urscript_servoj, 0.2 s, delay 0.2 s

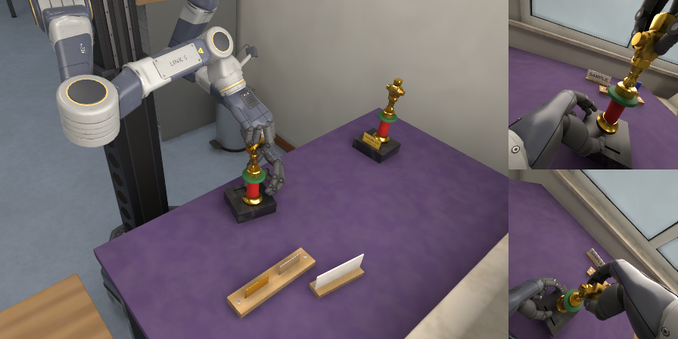R joints 20 75 -93 110 38 -89 87, 440 -4 217, 0 1 -100, 100 5 0, 21, tips 15 29 124, 24 64 125, 6 65 125, -10 42 56, -22 42 51. L joints 29 -20 -25 91 66 -34 -25, 427 33 50, 25 -79 -57, -97 -22 -12, 52, tips 15 -13 124, 24 -80 126, 6 -81 125, -10 -40 66, -21 -39 60. Torso joints 665. Base. Camera 910 -579 774, -48 59 -65, 75 66 5
servoj([0.3433, 1.3105, -1.6309, 1.9166, 0.6605, -1.5592, 1.5199]) # right
rq_move(199) # right
set_thumb([0.015, 0.029, 0.124]) # right
set_index([0.024, 0.064, 0.125]) # right
set_middle([0.006, 0.065, 0.125]) # right
set_ring([-0.010, 0.042, 0.056]) # right
set_little([-0.022, 0.042, 0.051]) # right
servoj([0.5114, -0.3499, -0.4306, 1.5941, 1.1594, -0.5914, -0.4427]) # left
rq_move(117) # left
set_thumb([0.015, -0.013, 0.124]) # left
set_index([0.024, -0.080, 0.126]) # left
set_middle([0.006, -0.081, 0.125]) # left
set_ring([-0.010, -0.040, 0.066]) # left
set_little([-0.021, -0.039, 0.060]) # left
set_torso([0.665])
set_base([0.000, 0.000, 0.0000])

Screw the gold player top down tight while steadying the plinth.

servoj([0.0649, 1.3495, -1.5986, 1.6831, 0.8081, -1.9497, 2.1276]) # right
rq_move(238) # right
set_thumb([0.018, 0.055, 0.114]) # right
set_index([0.022, 0.052, 0.121]) # right
set_middle([0.005, 0.051, 0.119]) # right
servoj([0.5102, -0.3492, -0.4317, 1.5883, 1.1686, -0.5873, -0.4538]) # left
rq_move(111) # left
set_thumb([0.011, -0.011, 0.124]) # left
set_middle([0.006, -0.080, 0.126]) # left
set_ring([-0.010, -0.040, 0.067]) # left
set_base([0.000, 0.000, 0.0001])
